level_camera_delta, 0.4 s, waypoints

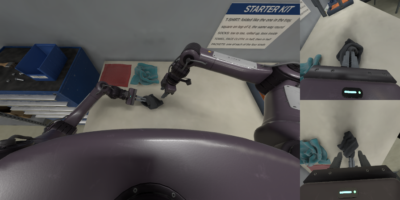R 82 542 326, -27 96 -1, 1 0 -100, 51. L -43 642 325, 88 48 0, -22 41 -89, 4. Base. Head 0 63. Camera 715, 0 89 45, 100 0 0

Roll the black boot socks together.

R503499500500500499501 L495487500529517506502 B500500500 E500500
